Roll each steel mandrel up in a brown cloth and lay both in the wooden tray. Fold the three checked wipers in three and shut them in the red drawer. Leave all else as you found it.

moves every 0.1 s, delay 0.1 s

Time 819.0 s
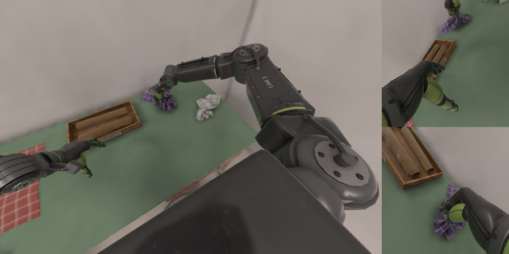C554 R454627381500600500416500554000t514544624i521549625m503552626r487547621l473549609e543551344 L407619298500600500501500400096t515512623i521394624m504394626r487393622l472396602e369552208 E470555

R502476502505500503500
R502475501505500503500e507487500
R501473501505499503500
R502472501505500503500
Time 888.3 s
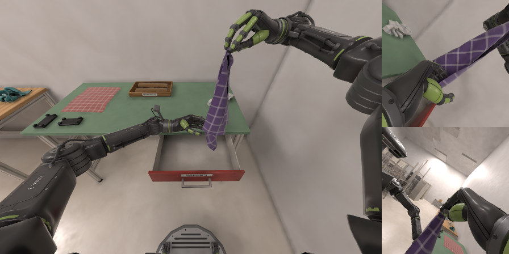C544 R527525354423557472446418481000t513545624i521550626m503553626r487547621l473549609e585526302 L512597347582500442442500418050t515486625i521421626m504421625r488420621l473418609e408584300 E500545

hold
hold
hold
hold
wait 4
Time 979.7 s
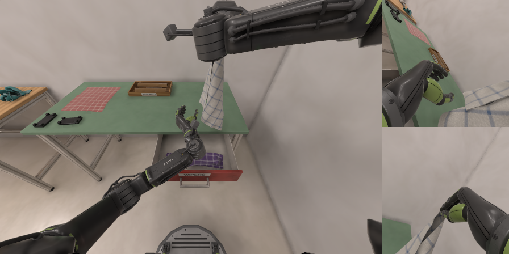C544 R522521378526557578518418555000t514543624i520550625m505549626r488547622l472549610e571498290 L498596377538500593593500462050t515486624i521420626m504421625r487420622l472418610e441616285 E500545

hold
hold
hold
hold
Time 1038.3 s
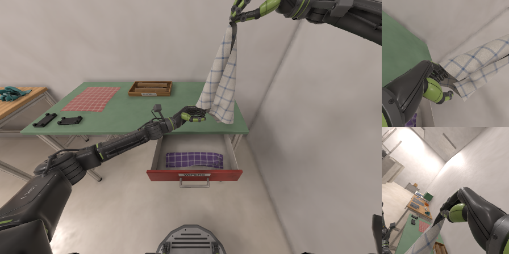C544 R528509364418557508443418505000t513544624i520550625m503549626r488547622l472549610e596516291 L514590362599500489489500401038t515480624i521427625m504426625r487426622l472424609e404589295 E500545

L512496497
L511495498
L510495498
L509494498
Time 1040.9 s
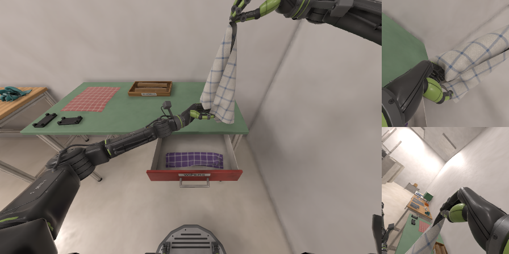C544 R528509364418557508443418505000t513544624i520550625m503549626r488547622l472549610e596516291 L522586361599500489489500401034t515478624i521430626m504428625r487429622l472427609e409588299 E500545

Lt500496500i500506500m500504500r500506500l500505500
Lt500496500i500506500m500504500r500506500l500505500
Lt500496500i500506500m500504500r500506500l500505500
Lt500496500i500506500m500504500r500506500l500505500
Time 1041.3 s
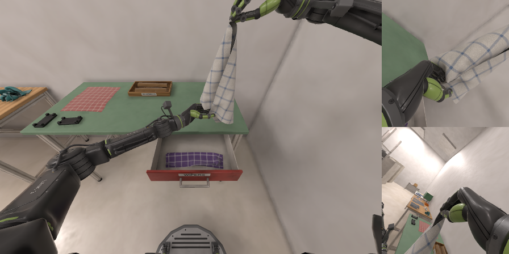C544 R528509364418557508443418505000t513544624i520550625m503549626r488547622l472549610e596516291 L522586361599500489489500401024t515473624i521436626m504433625r487435622l472433609e409588299 E500545

Lt500496500i500506500m500504500r500506500l500505500
Lt500496500i500506500m500504500r500506500l500505500
Lt500496500i500506500m500504500r500506500l500505500
Lt500495500i500507499m500504500r500506500l500505500
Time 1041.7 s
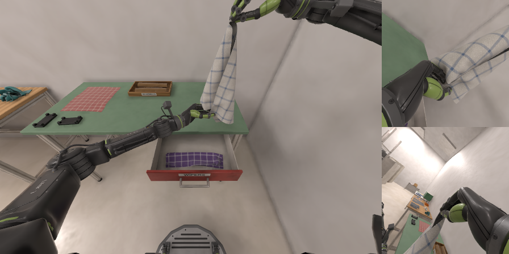C544 R528509364418557508443418505000t513544624i520550625m503549626r488547622l472549610e596516291 L523586361599500489489500401011t515468624i521444626m504439625r487444622l472440609e409588299 E500545

Lt499495500i500507498m500504500r500506500l500505500
Lt499495500m500505500r501506500l501505500
Lt500494500m500505500l501505500
Lt500493499m500505500l500505500
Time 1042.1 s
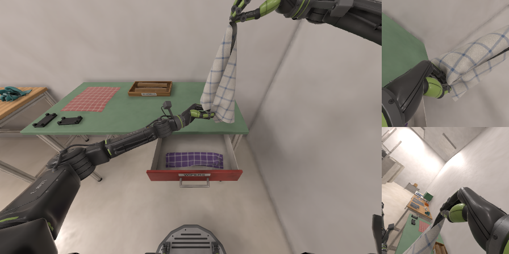C544 R528509364418557508443418505000t513544624i520550625m503549626r488547622l472549610e596516291 L523586361599500489489500401002t515464625i521450625m504443625r487450622l472446609e409588299 E500545

Lt501492499m500505500l500503500
Lt501496499i500501500m500505500
Li500501500m500506500
Lt501487496i499506498m500503498
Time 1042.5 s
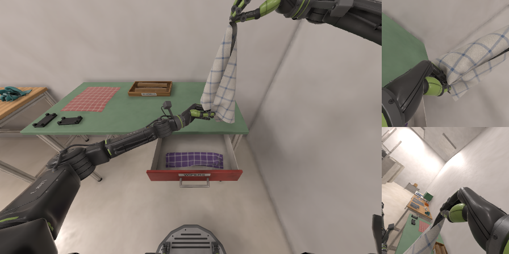C544 R528509364418557508443418505000t513544624i520550625m503549626r488547622l472549610e596516291 L523586361599500489489500401000t515462626i521448626m504449626r488453622l472451609e409588299 E500545

Lt502475491i498512495m501505496
Lt504465484i498518492m501507495
hold
hold
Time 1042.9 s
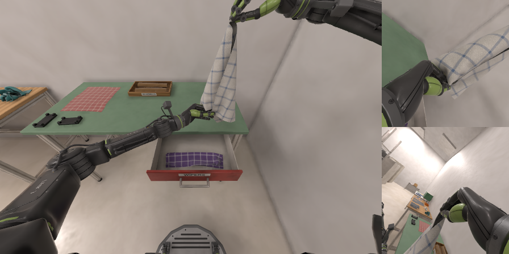C544 R528509364418557508443418505000t513544624i520550625m503549626r488547622l472549610e596516291 L522586361599500489489500401000t514460625i520448626m504450625r488453622l472451609e409588299 E500545

L500498498
hold
L500498498
hold
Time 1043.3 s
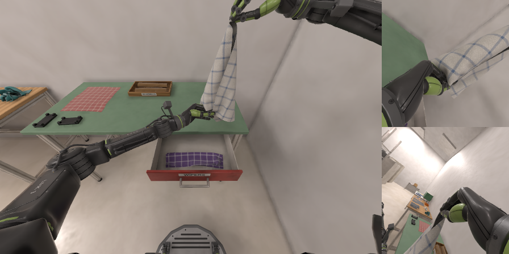C544 R528509364418557508443418505000t513544624i520550625m503549626r488547622l472549610e596516291 L523586361599500489489500401000t513458625i520447626m504450625r488453622l472451609e409588299 E500545

L500498499
L500498499
L500498498
hold
hold
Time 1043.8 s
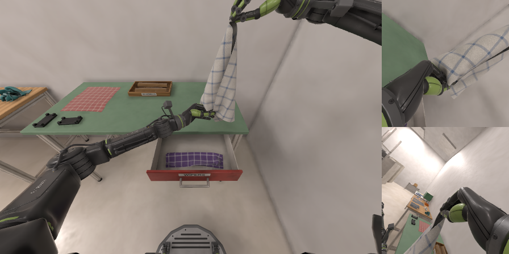C544 R528509364418557508443418505000t513544624i520550625m503549626r488547622l472549610e596516291 L523586360599500489489500401000t513458625i520447626m504450625r488453622l472451609e409588299 E500545

hold
hold
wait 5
L496498496500499500500
L493497494500498500500
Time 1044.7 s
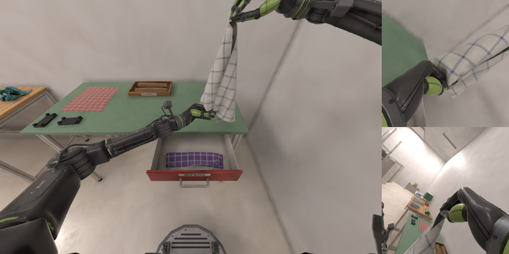C544 R528509364418557508443418505000t513544624i520550625m503549626r488547622l472549610e596516291 L523586360599500489489500401000t513458625i520447626m504450625r488453622l472451609e409588299 E500545

L490497492500497500500
L489496491500496500500
L489496490501496500500
L489496490501496500500
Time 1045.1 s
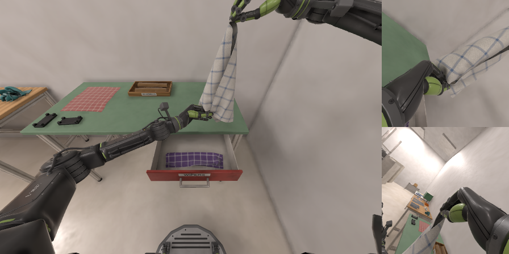C544 R528509364418557508443418505000t513544624i520550625m503549626r488547622l472549610e596516291 L519585358600500493493500400000t513458625i520447626m504450625r488453622l472451609e406590296 E500545

L488497490500496500500
L488496489500496500500
L488496489500496500500
L489496490500496499500e494509488
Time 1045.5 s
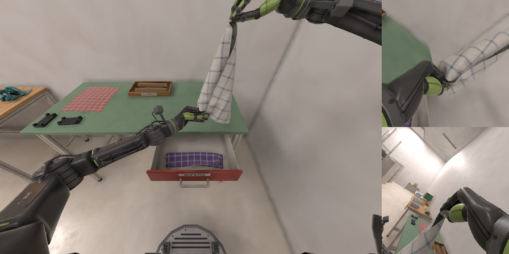C544 R528509364418557508443418505000t513544624i520550625m503549626r488547622l472549610e596516291 L514584354600501500500500400000t513458625i520447626m504450625r488453622l472451609e401592292 E500545

L490497490500497499500e495509488
L490497491500497500500e494506490
L491497492500497500500
L492497493500497500500
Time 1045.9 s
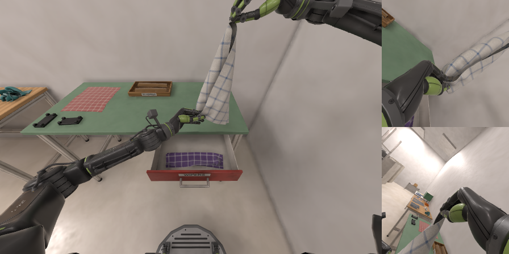C544 R528510364418557508443418505000t513544624i520550625m503549626r488547622l472549610e596516291 L510583351600500504504500400000t513458625i520447626m504450625r488453622l472451609e398595287 E500545

hold
R499499498
L500499499
hold
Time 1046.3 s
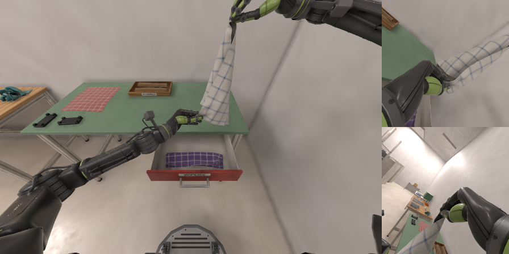C544 R528509364418557508443418505000t513544624i520550625m503549626r488547622l472549610e596516291 L508582350600500508508500400000t513458625i520447626m504450625r488453622l472451609e397596285 E500545

hold
hold
hold
hold
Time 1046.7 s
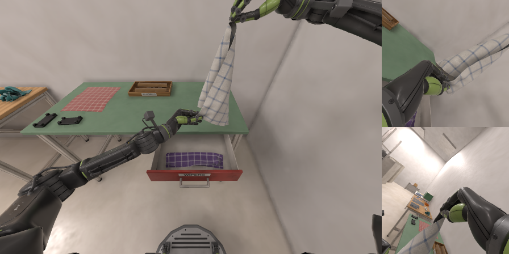C544 R528510364418557508443418505000t513544624i520550625m503549626r488547622l472549610e596516291 L508582349600500508508500400000t513458625i520447626m504450625r488453622l472451609e397596285 E500545

hold
hold
hold
hold
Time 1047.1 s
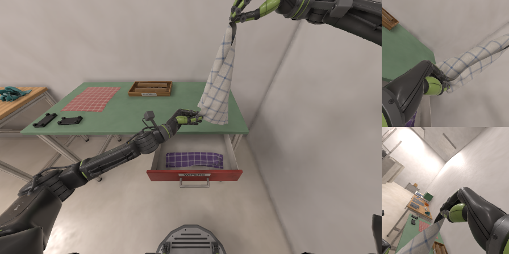C544 R528510364418557508443418505000t513544624i520550625m503549626r488547622l472549610e596516291 L508582349600500508508500400000t513458625i520447626m504450625r488453622l472451609e397596285 E500545

hold
hold
hold
hold
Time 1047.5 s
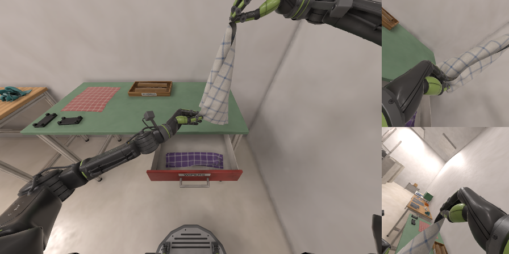C544 R528510364418557508443418505000t513544624i520550625m503549626r488547622l472549610e596516291 L508582349600500508508500400000t513458625i520447626m504450625r488453622l472451609e397596285 E500545

hold
hold
hold
hold
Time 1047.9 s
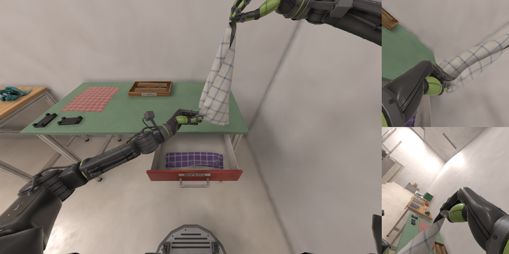C544 R528510364418557508443418505000t513544624i520550625m503549626r488547622l472549610e596516291 L508582349600500508508500400000t513458625i520447626m504450625r488453622l472451609e397596285 E500545

hold
hold
hold
hold
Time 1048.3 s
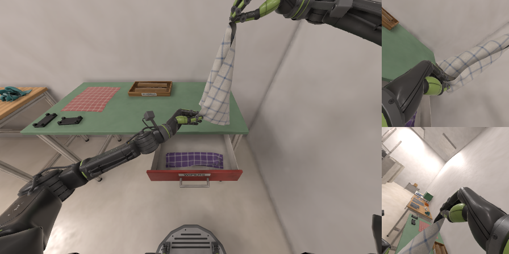C544 R528510364418557508443418505000t513544624i520550625m503549626r488547622l472549610e596516291 L508582349600500508508500400000t513458625i520447626m504450625r488453622l472451609e397596285 E500545

hold
hold
hold
hold
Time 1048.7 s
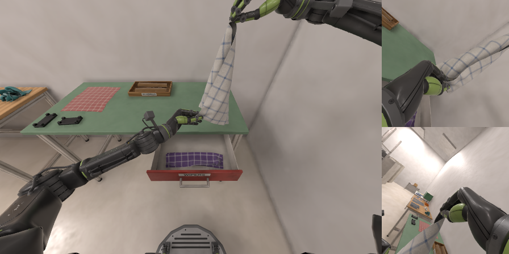C544 R528510364418557508443418505000t513544624i520550625m503549626r488547622l472549610e596516291 L508582349600500508508500400000t513458625i520447626m504450625r488453622l472451609e397596285 E500545

hold
hold
hold
hold
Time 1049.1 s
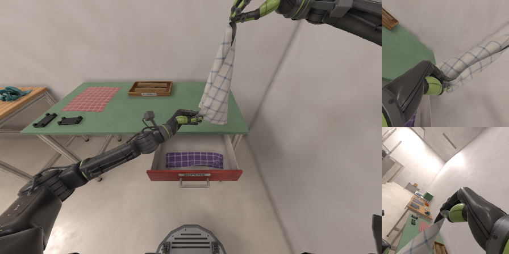C544 R528510364418557508443418505000t513544624i520550625m503549626r488547622l472549610e596516291 L508582349600500508508500400000t513458625i520447626m504450625r488453622l472451609e397596285 E500545

hold
hold
hold
hold
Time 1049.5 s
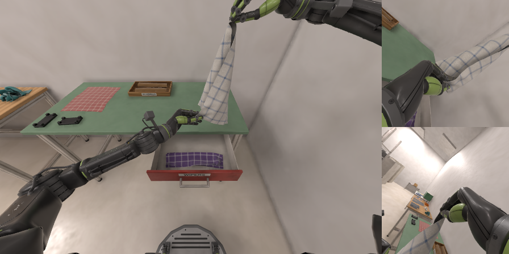C544 R528510364418557508443418505000t513544624i520550625m503549626r488547622l472549610e596516291 L508582349600500508508500400000t513458625i520447626m504450625r488453622l472451609e397596285 E500545

hold
hold
hold
hold
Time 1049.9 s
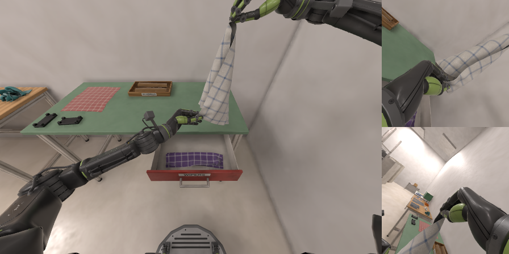C544 R528510364418557508443418505000t513544624i520550625m503549626r488547622l472549610e596516291 L508582349600500508508500400000t513458625i520447626m504450625r488453622l472451609e397596285 E500545

hold
hold
hold
hold
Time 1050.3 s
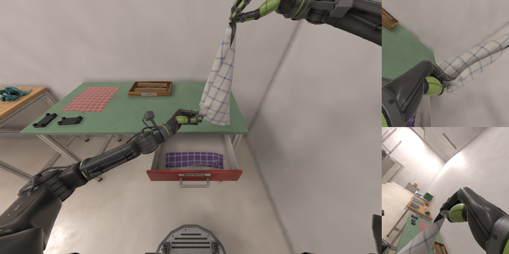C544 R528510364418557508443418505000t513544624i520550625m503549626r488547622l472549610e596516291 L508582349600500508508500400000t513458625i520447626m504450625r488453622l472451609e397596285 E500545

hold
hold
hold
R501501498500500499500 L496499499502500502500
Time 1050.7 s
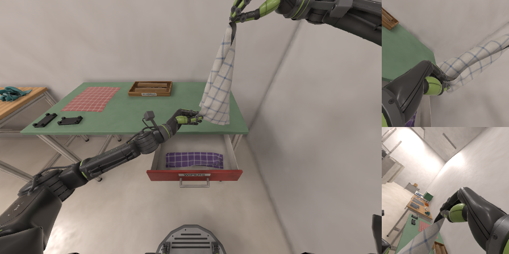C544 R528510364418557508443418505000t513544624i520550625m503549626r488547622l472549610e596516291 L508582349600500508508500400000t513458625i520447626m504450625r488453622l472451609e397596285 E500545

R502504498500500498500 L492499499504499505500
R503505498500500498500 L490499499505499506500
R503505498500500497500 L491499499505499506500
R504506498499500497500 L490499499505499507500
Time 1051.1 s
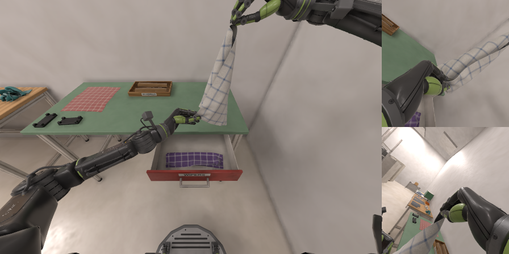C544 R529511364419559508442419505000t513544624i520550625m503549626r488547622l472549610e596516290 L505582350599506509509505401000t513458625i520447626m504450625r488453622l472451609e394594284 E500545

R504506497499500497500 L490498499506499507500
R504507497500500497500 L489498500506499507500
R503507498500499497500 L490498499506499508500
R504507498500500497500 L489497499506499508500
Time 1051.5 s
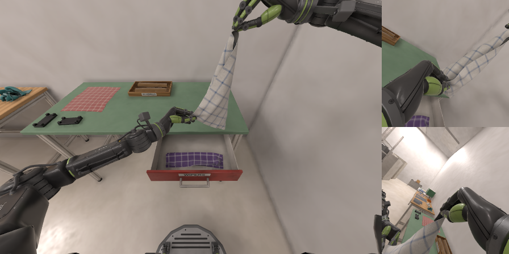C544 R531515364422562508438422506000t513544624i520550625m502549626r488547622l472549610e597516290 L501583350598515511509514401000t513458625i520447626m504450625r488453622l472451609e390590283 E500545

R504508498500500497500 L489498500506499508500
R504509497500500496500e503505501 L489498500507499509500
R503510497500500496500e503506501 L488497500507499509500
R504510497500500496500 L488497499507499509500
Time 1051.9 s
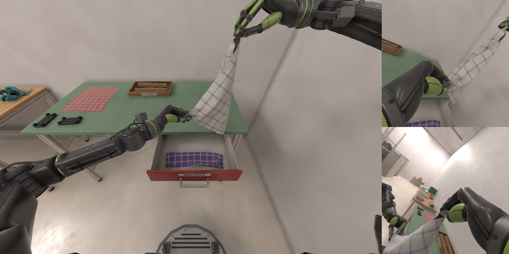C544 R533519364425566507434425506000t513544624i520550625m502549626r488547622l472549610e598517290 L496583350595526515508525404000t513458625i520447626m504450625r488453622l472451609e386584283 E500545

R504510497500500496500 L489497499507499510500
R503510497500500496500 L489497499508499510500
R503511497500500496500 L488497500508499510500
R503511497500500496500 L488497500507499510500e493483498
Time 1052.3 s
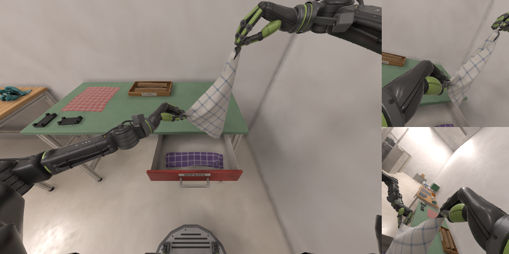C544 R535523363429570507430428506000t513544624i520550625m502549626r488547622l472549610e600518289 L492582351591536519506535406000t513457625i520447626m504450625r488453622l472451609e382578282 E500545

R503511497499500496500 L489496500507499510500e493483498
R503511497499500496500 L489496500508499510500e495487498
R503512497500500496500 L490496500508499510500e495488498
R503512497500500496500e504508502 L490496499508499510500e495488497
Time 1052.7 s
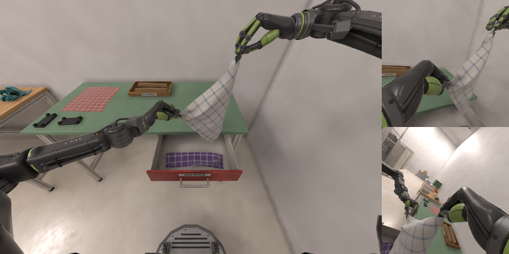C544 R536529362433574506426433507000t513544624i520550625m502549626r488547622l472549610e601519288 L487582352585547526501546411000t513457624i520447626m504450625r488453622l472451609e379572280 E500545

R503512497500500496500 L490495499508499510500
R503514498500500496500 L490496500508498511500
R502515497500500495500 L489496500507498511500
R502516496499500495500 L489495500505497511500
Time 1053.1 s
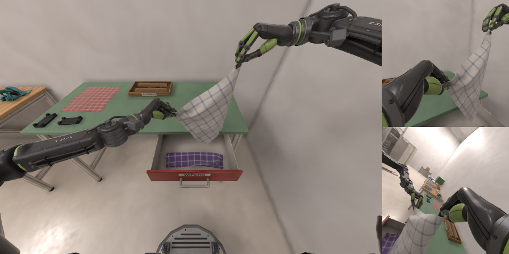C544 R538535362437578506423437507000t513544624i520550625m502549626r488547622l472549610e603521288 L482581352576556533495556418000t513457624i520447626m504450625r488453622l472451609e377567279 E500545

R501516496500500495500 L489494500504497512500
R501516497500500495500 L490494500502496512500
R501516497500500495500 L490494501501495511500
R501516497500500496500e503508501 L491494501498495510500
